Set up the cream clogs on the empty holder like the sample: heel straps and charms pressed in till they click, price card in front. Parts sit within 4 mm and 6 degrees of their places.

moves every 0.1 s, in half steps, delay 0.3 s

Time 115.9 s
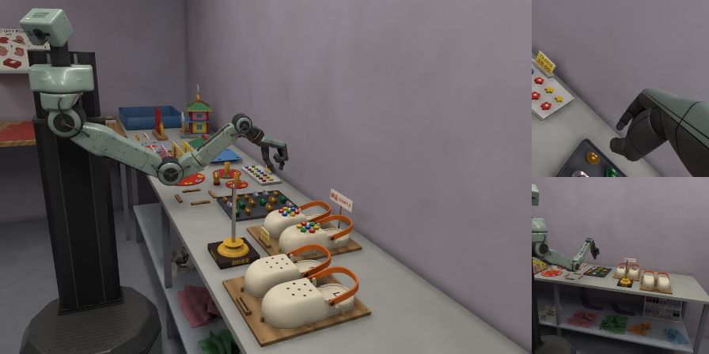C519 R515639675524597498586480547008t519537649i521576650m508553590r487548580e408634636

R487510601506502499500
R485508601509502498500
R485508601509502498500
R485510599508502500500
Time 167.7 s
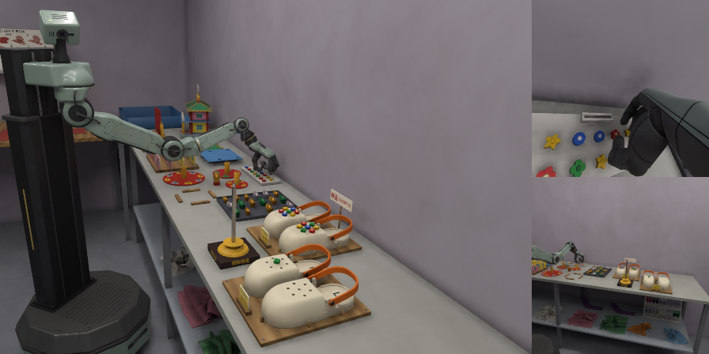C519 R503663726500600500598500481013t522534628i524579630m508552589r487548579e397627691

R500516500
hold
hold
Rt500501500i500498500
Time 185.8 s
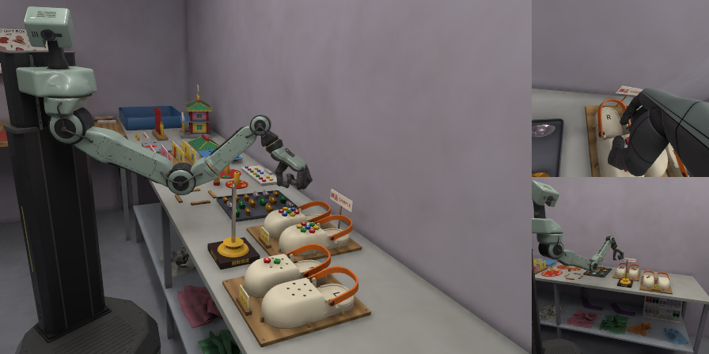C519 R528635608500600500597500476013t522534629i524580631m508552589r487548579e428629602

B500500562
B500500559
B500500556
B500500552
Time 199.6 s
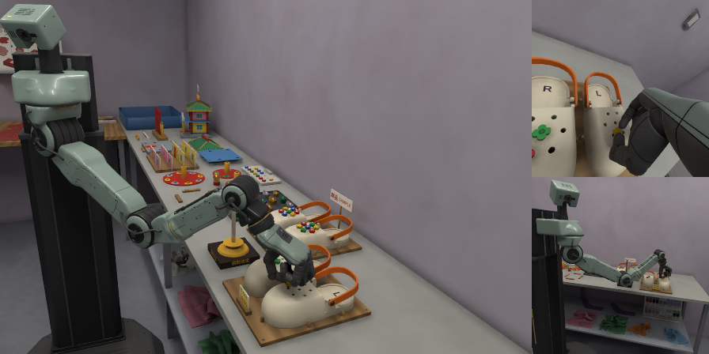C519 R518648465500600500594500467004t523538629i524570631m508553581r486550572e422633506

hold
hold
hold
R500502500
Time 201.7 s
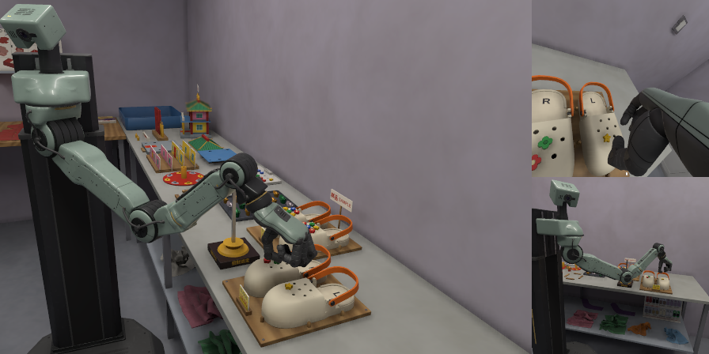C519 R516631467501600500593499463014t522533629i523579631m508553589r486549579e426627506

R487482512500504502500
hold
hold
hold
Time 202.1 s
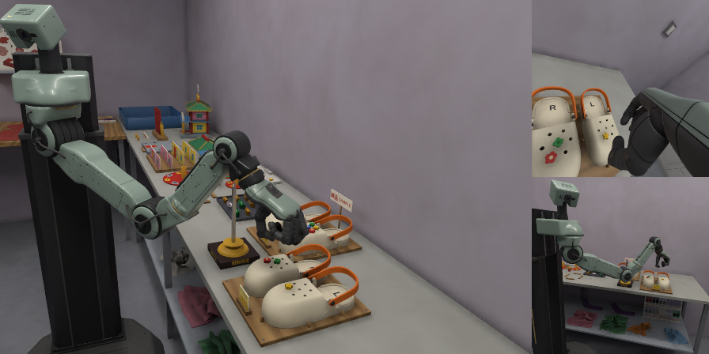C519 R511623471501600500591499458014t522533629i523579631m508553589r486549579e427626507

R500498500 B499500500
B491500504
B479500511
B470500517
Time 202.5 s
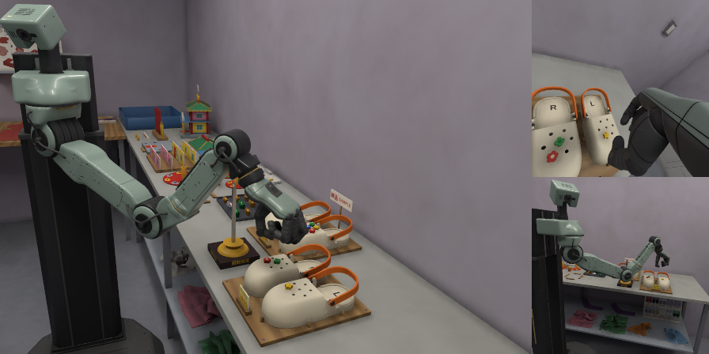C519 R511623471500600500591500458014t522533629i523579631m508553589r486549579e427626507

B471499518
B480500512
B493500504
B501500504
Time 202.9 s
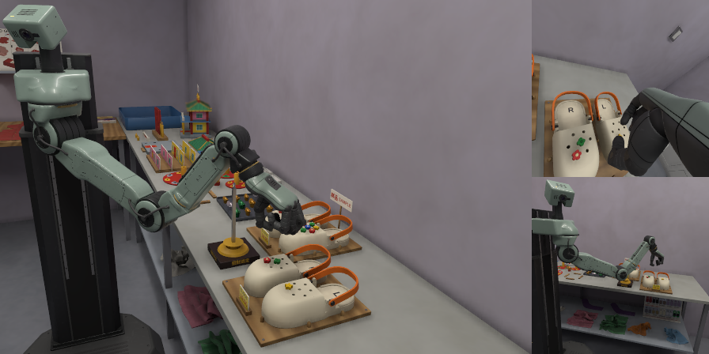C519 R511622490500600500593500463014t522533629i523579631m508553589r486549579e425626522

B502500511
B500500520
R500496508 B500500527
B500500533
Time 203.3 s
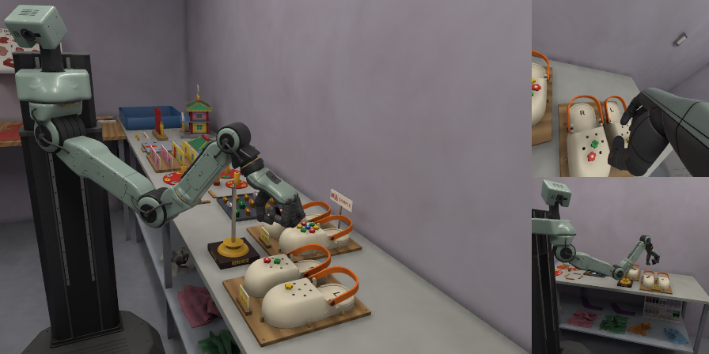C519 R512623494500600500593500464014t522533629i523579631m508553589r486549579e426626525

R500502498 B500500538
B500500543
B500500548
B500500553
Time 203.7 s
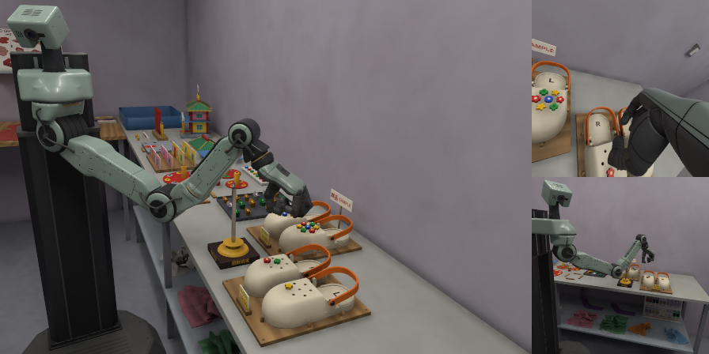C519 R520623513500600500597500474014t522533629i523579631m508553589r486549579e431626535

R500500502 B500500558
B500500561
B500500563
B500500565
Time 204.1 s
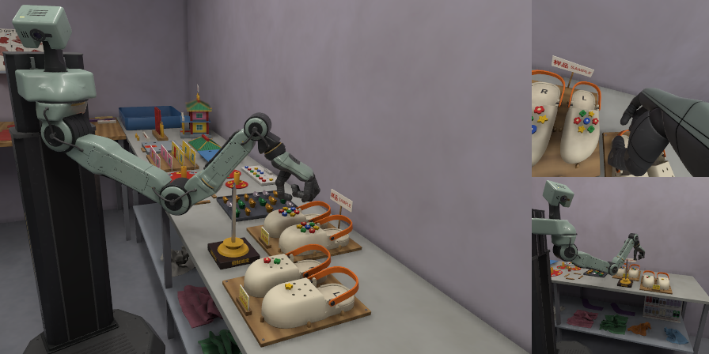C519 R528623545500600500600500490014t522533629i523579631m508553589r486549579e437626552

B500500566
R500500500 B500500566
B500500566
B500500566
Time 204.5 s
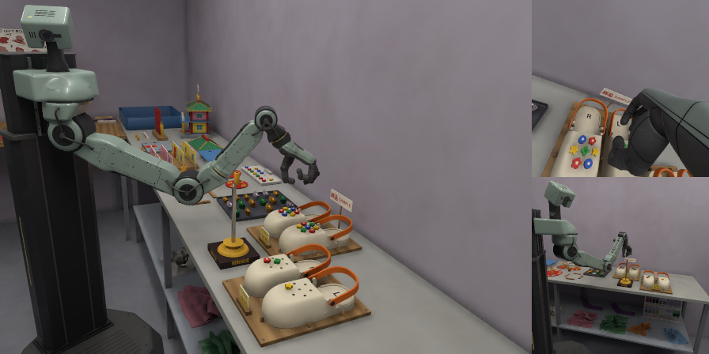C519 R531623585500600500599500510014t522533629i523579631m508553589r486549579e440626573

B500500564
B500500562
B500500559
B500500555
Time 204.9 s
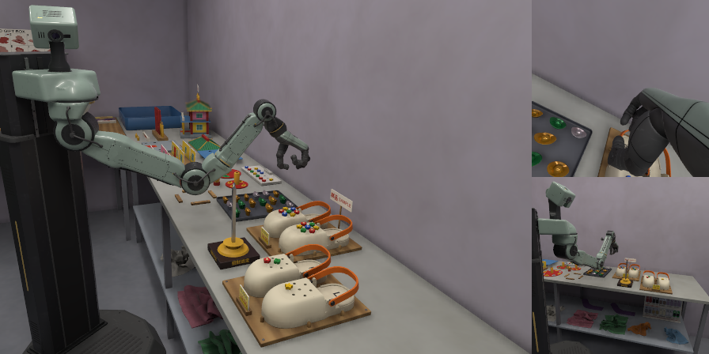C519 R526623625500600500595500530014t522533629i523579631m508553589r486549579e440626595

B500500551
B500500546
B500500541
R500498498 B500500535
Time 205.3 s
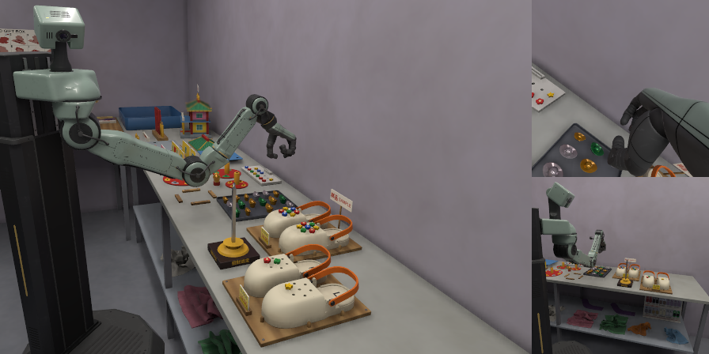C519 R515623658500600500589500547014t522533629i523579631m508553589r486549579e435626614

B500500529
R500500498 B500500523
R500500498 B500500516
R503500496 B500500509
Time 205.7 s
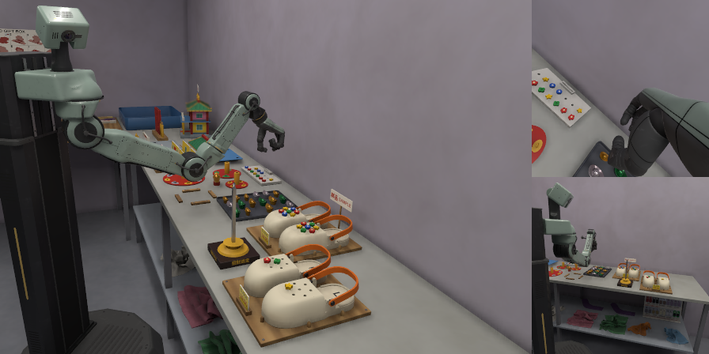C519 R505623678500600500583500556014t522533629i523579631m508553589r486549579e431626625

hold
hold
R508522522500504500500
R515546544500510500500
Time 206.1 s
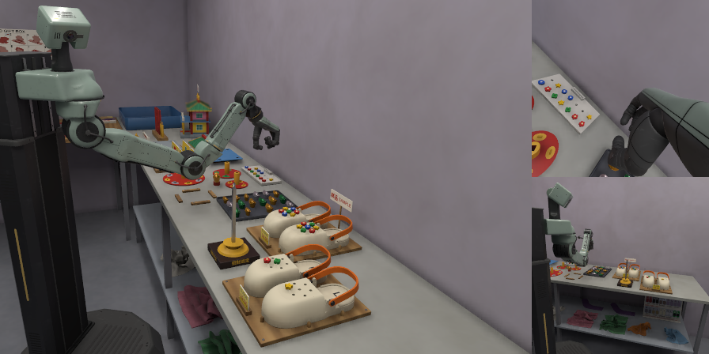C519 R502623684500600500581500559014t522533629i523579631m508553589r486549579e429626628

R519560557500512500500
R522564562500514498500
R522564562500514498500
R520566561500514498500
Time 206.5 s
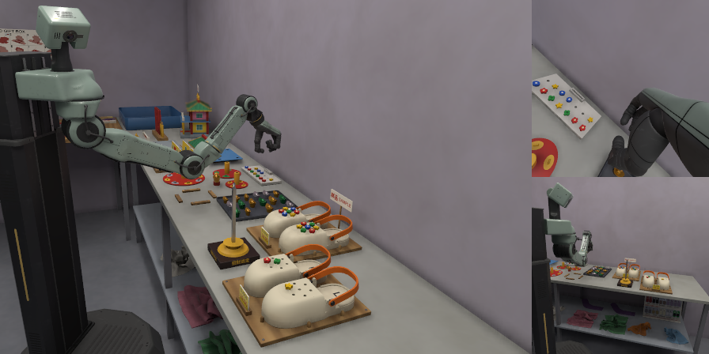C519 R505631691499600500584501554014t522533629i523579631m508553589r486549579e427626631

R519572555500512498500
R517576545502510498500
R510574531
R505566517501504496500
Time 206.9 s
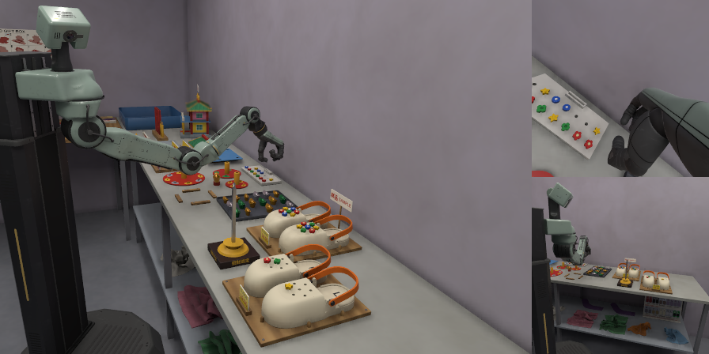C519 R510646704499600499589501545014t522533629i523579631m508553589r486549579e424623637

R502552511
R499536504
R500518500
hold
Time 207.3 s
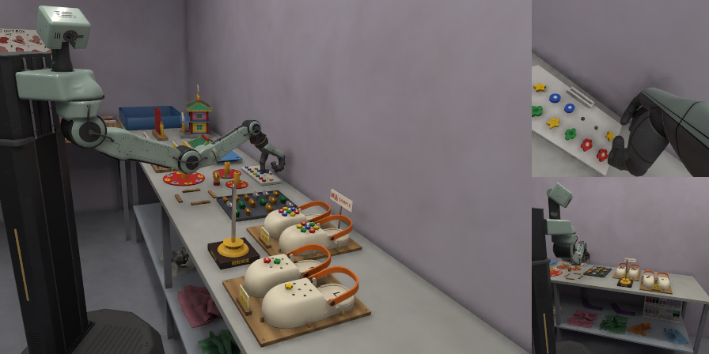C519 R511661709500600499591500542014t522533629i523579631m508553589r486549579e423624638

hold
hold
R500508500
R500516500502500502500
R500520500
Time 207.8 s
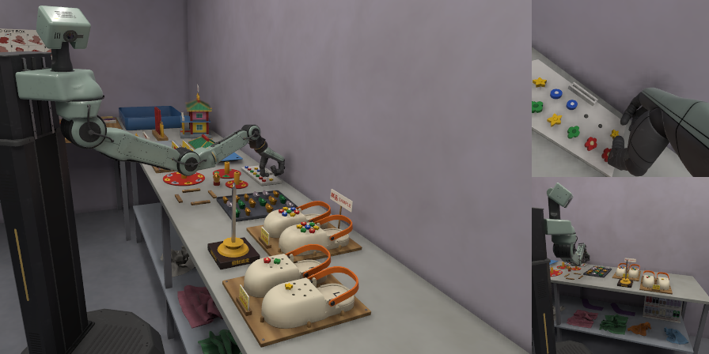C519 R511663709501600500591500542014t522533629i523579631m508553589r486549579e422625638

R500516500
R500508500
hold
R500504500
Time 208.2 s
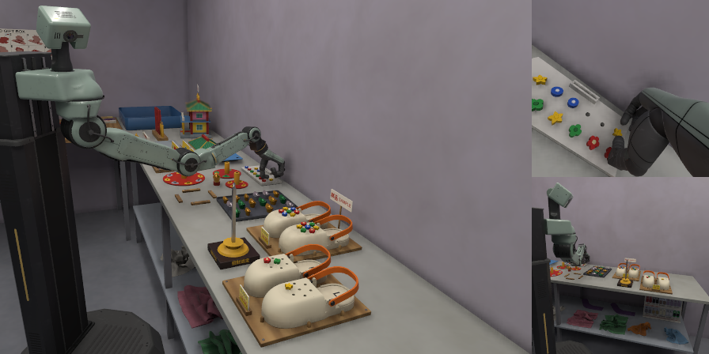C519 R511667709499600500591500542014t522533629i523579631m508553589r486549579e422626637

Rt500501501i500498500
Rt500504501i500495500
hold
Rt500504500i501495500
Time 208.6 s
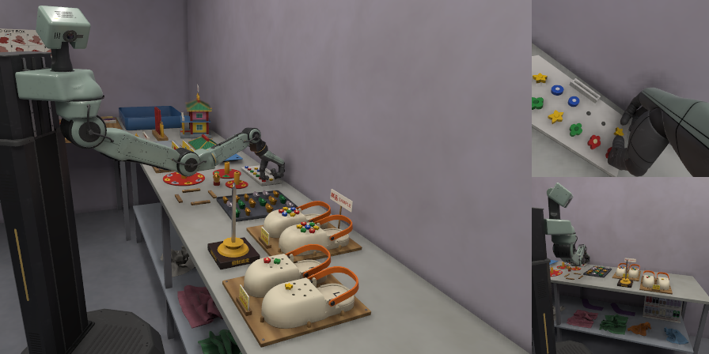C519 R511667710499600500591500542013t522534628i523579631m508553589r486549579e422626637

Ri501495500
Ri501495500
Rt500497500i500499500
Rt500500499i500498498m500500499r500500499
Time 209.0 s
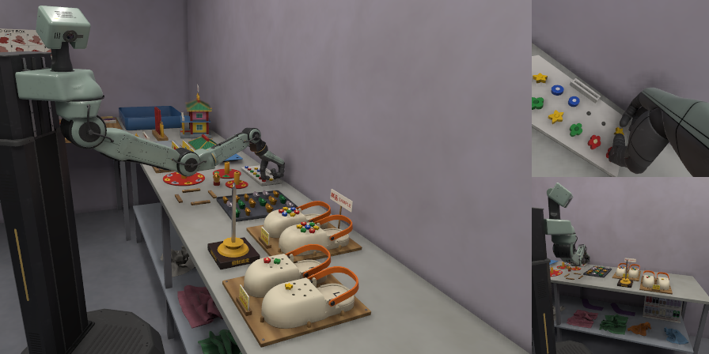C519 R511667710499600500591500542006t523538628i524574631m508553589r486549579e422626637

R500500500t500502499i500497498m500500496r500500496
R498492500
R498484500t500503499i500496499m500500496r500500496
R500472500t501504499i501496499m500500496r500500497
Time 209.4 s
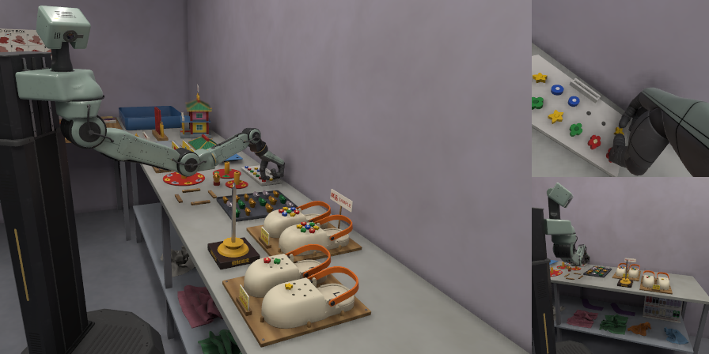C519 R511667710499600500591500542006t522537628i524572630m508553589r486549579e422626637

R500466500m500500496r500501497
R500478500m500500496r500501497
hold
Rt500504498m500500497r500501497
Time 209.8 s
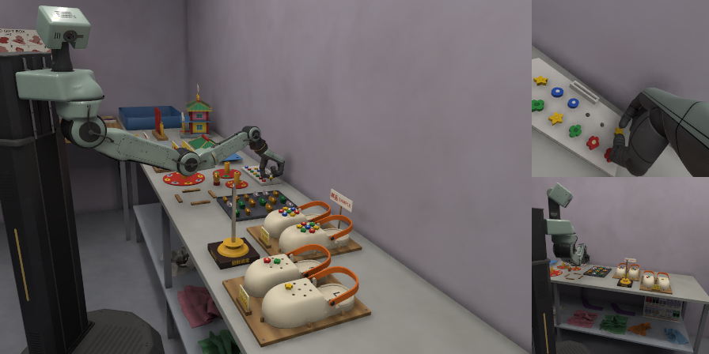C519 R511663710500600500591500542006t522537629i524571631m508553583r486549574e423625638

hold
R500492500
R500460500
R500426500
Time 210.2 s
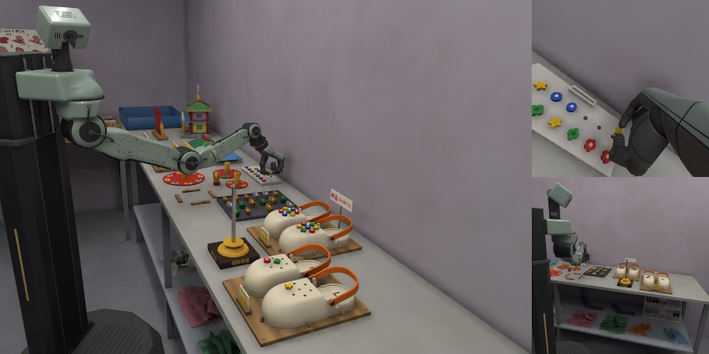C519 R511661710500600500591500542005t523537629i525571631m508553579r486551570e423624638

R500402500
R500396498
R500392498
R504396493
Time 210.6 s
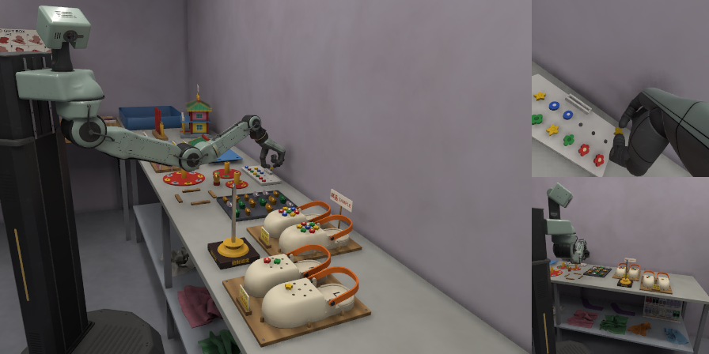C519 R511647710500600500591500542005t522537629i525571631m508553578r486551569e424619639

R514406474
R526420452
R540444429
R549466414
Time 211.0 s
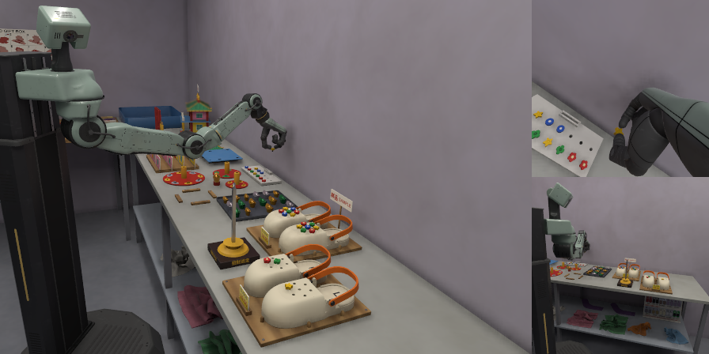C519 R512624707500600500591500542005t522537629i525571631m508553578r486551569e429606641

R548486408
R545494403
R541498402
R539500402
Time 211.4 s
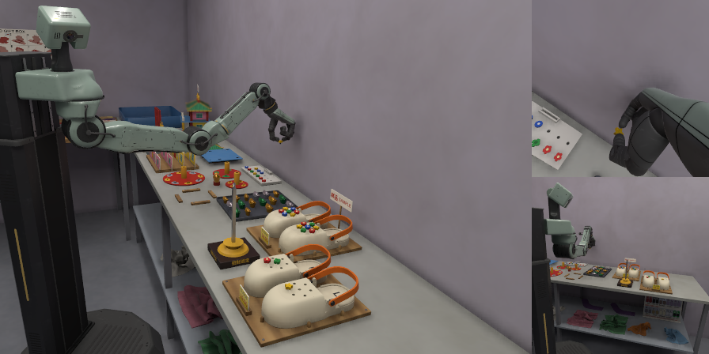C519 R522615689500600500591500542005t522537629i525571631m508553578r486551569e436603632

R538500400
R534500399
R530500398
R528500398
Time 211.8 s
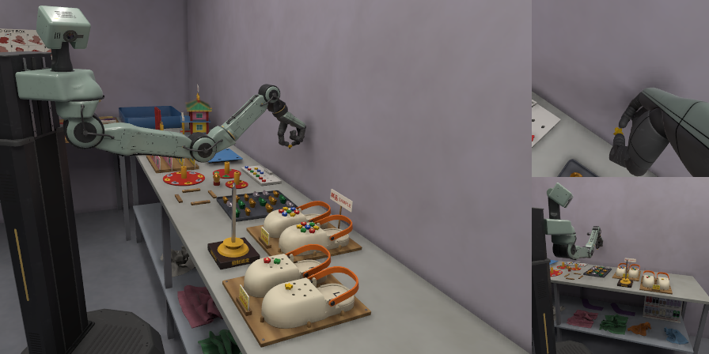C519 R531615667500600500591500542005t522538629i525571631m508553578r486551569e442606619

R524500397500502500500
R522500396
R518500395
R514500395
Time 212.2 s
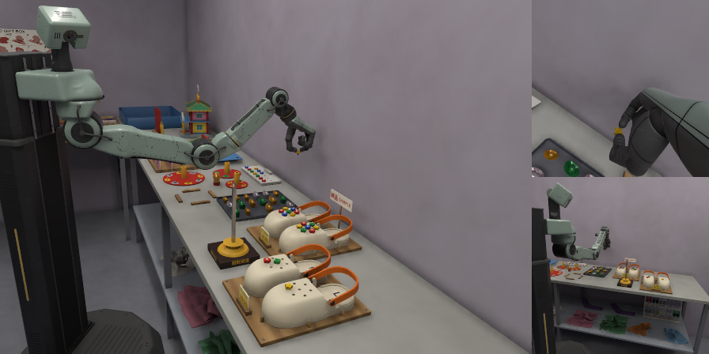C519 R538615644500600501591500542005t522538629i525571631m508553578r486551569e446609606

R510502394
R508500393
R506498395
R501500396
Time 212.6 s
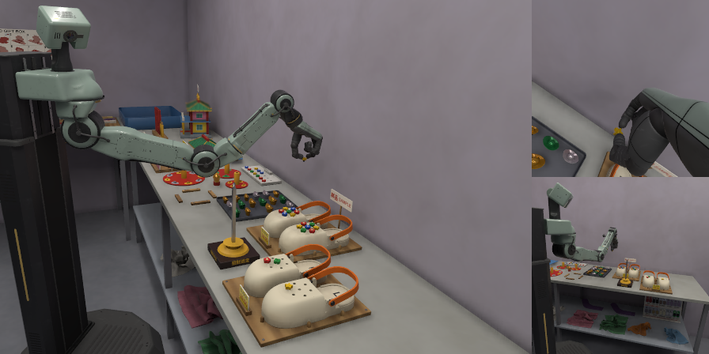C519 R541615620500600501591500541005t522538629i525571631m508553578r486551569e449611592

R498500393
R494500392
R490500394
R487500395
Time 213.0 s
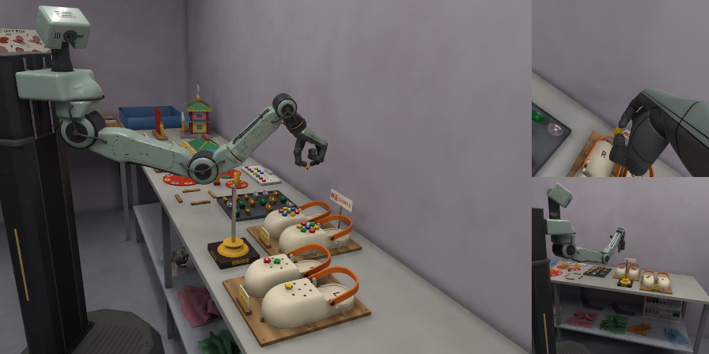C519 R542615597500600501591500541005t522538629i525571631m508553578r486551569e450613578

R485500397
R481500396
R477500395
R475500397500502500500
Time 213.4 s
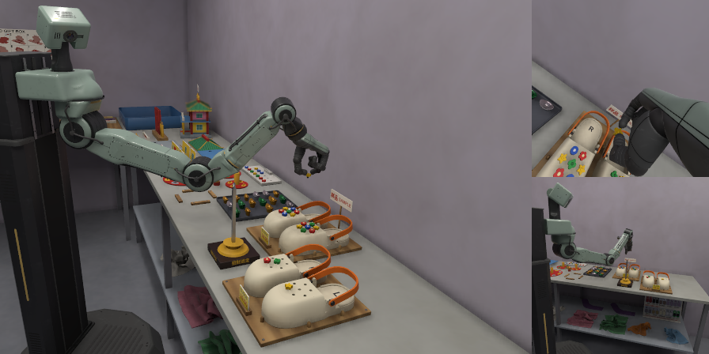C519 R539615573500600501591500541005t522538629i525571631m508553578r486551569e449614564

R472500400
R468500399
R464500400
R461500402
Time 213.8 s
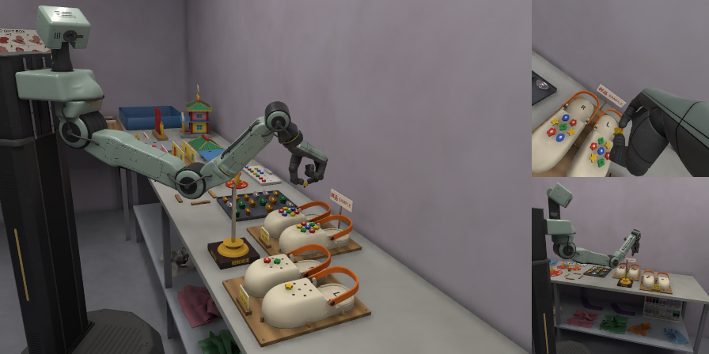C519 R533615550500600501591499541005t522538629i525571631m508553578r486551569e445615550

R457500403t501505498i500496498
R455500405
R452502406
R450508410
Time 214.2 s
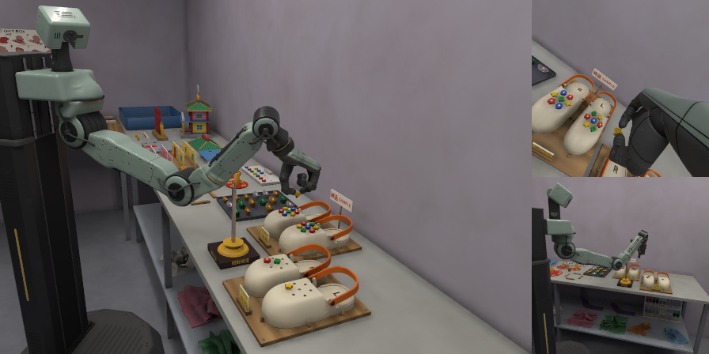C519 R525615527500600501591499541005t522538629i524571631m508553578r486551569e440615537

R450528416
R454550429498502502500
R470576457
R488594481500500500500
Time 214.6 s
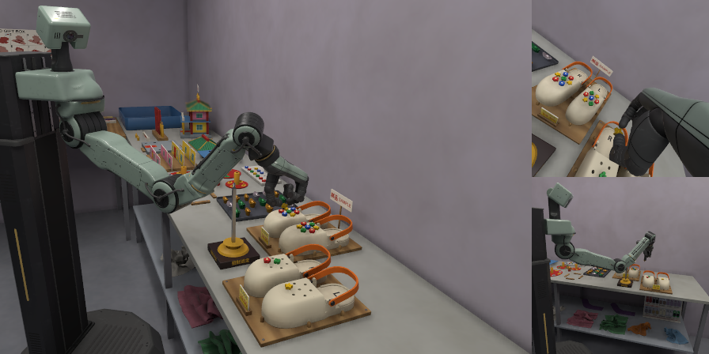C519 R514618507501600501591499541005t522538629i524571631m508553578r486551569e433617525

R499598496
R500588500
R500566502
R500544502
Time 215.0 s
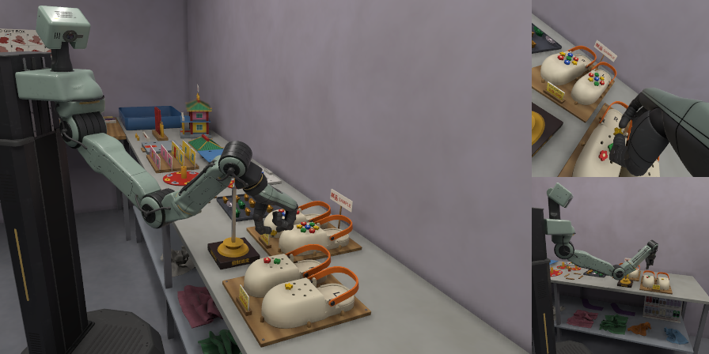C519 R510638501500600500592499540005t522538629i524571631m508553578r486551569e426629524

R500520500
R500506500
hold
hold
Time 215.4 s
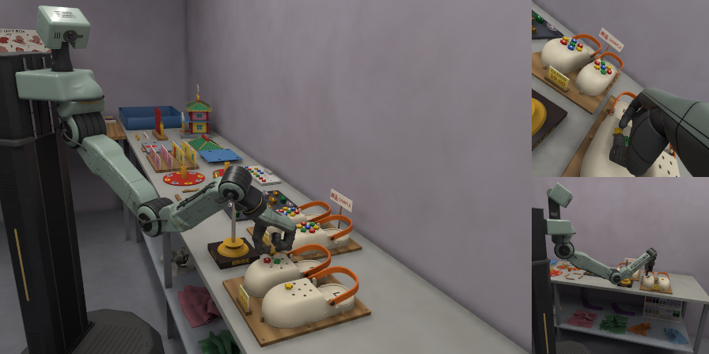C519 R510648501500600500592500540005t522538629i524571631m508553578r486551569e424635526

hold
R500498500500504500500
R500498500500508500500
R500500500500508500500
R502500500500508500500
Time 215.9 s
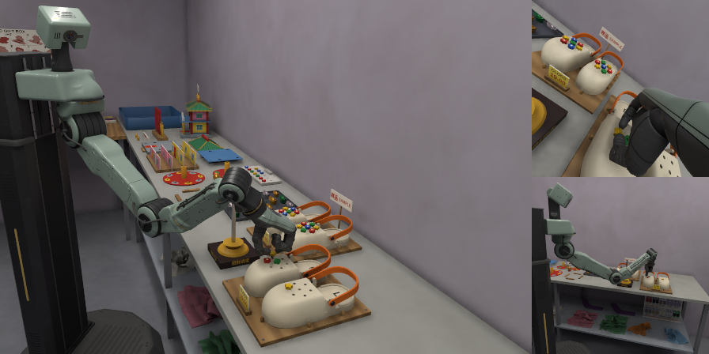C519 R510648501500600500592500539005t522538629i524571631m508553578r486551569e423635527

R502500500500508500500
R500500500500508500500
hold
R500502500
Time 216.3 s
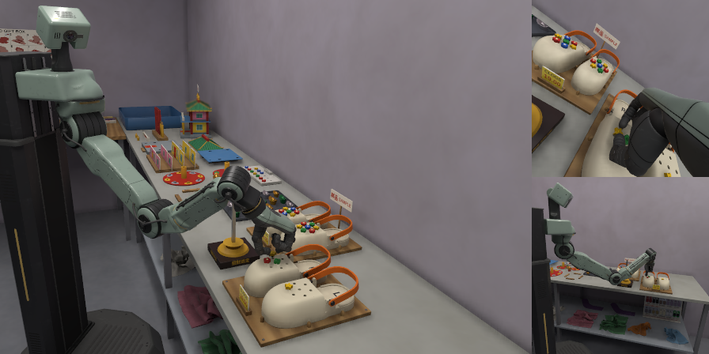C519 R510648501500600500594500533005t522538629i524571631m508553578r486551569e423636527

R500506500
R500510500
hold
R500502500
